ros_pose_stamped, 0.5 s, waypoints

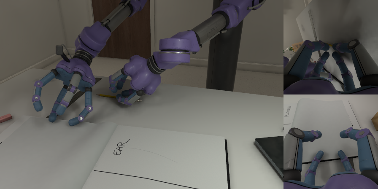R 926 -152 55, 81 23 -54, -18 -78 -60, 79, tips 0 -50 179, 50 0 179, 0 49 179, -50 1 179. L 691 -117 33, 7 -76 -64, -74 39 -54, 20, tips 0 21 176, 19 0 175, 0 -19 175, -19 0 175. Camera 1275 425 430, -70 -54 -46, -59 81 -4
right_pose: {position: {x: 0.9259, y: -0.1516, z: 0.0546}, orientation: {x: -0.849, y: 0.222, z: -0.413, w: 0.244}}
right_gripper: {position: 0.0787}
right_thumb: {thumb_x: 0.0000, thumb_y: -0.0495, thumb_z: 0.1788}
right_index: {index_x: 0.0496, index_y: 0.0000, index_z: 0.1790}
right_middle: {middle_x: -0.0004, middle_y: 0.0488, middle_z: 0.1789}
right_ring: {ring_x: -0.0498, ring_y: 0.0007, ring_z: 0.1788}
left_pose: {position: {x: 0.6907, y: -0.1172, z: 0.0325}, orientation: {x: 0.384, y: -0.822, z: 0.397, w: 0.143}}
left_gripper: {position: 0.0204}
left_thumb: {thumb_x: 0.0000, thumb_y: 0.0207, thumb_z: 0.1761}
left_index: {index_x: 0.0192, index_y: 0.0000, index_z: 0.1753}
left_middle: {middle_x: 0.0000, middle_y: -0.0192, middle_z: 0.1752}
left_ring: {ring_x: -0.0192, ring_y: 0.0000, ring_z: 0.1753}

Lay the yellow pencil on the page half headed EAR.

right_pose: {position: {x: 0.9214, y: -0.1517, z: 0.0467}, orientation: {x: -0.849, y: 0.219, z: -0.414, w: 0.244}}
right_gripper: {position: 0.0914}
right_thumb: {thumb_x: 0.0000, thumb_y: -0.0497, thumb_z: 0.1788}
right_index: {index_x: 0.0494, index_y: 0.0000, index_z: 0.1791}
right_middle: {middle_x: -0.0048, middle_y: 0.0606, middle_z: 0.1805}
right_ring: {ring_x: -0.0555, ring_y: 0.0056, ring_z: 0.1797}
left_pose: {position: {x: 0.6903, y: -0.1173, z: 0.0260}, orientation: {x: 0.384, y: -0.822, z: 0.396, w: 0.142}}
left_gripper: {position: 0.0326}
left_thumb: {thumb_x: 0.0000, thumb_y: 0.0261, thumb_z: 0.1788}
left_index: {index_x: 0.0262, index_y: 0.0000, index_z: 0.1789}
left_middle: {middle_x: 0.0000, middle_y: -0.0262, middle_z: 0.1789}
left_ring: {ring_x: -0.0262, ring_y: 0.0000, ring_z: 0.1789}
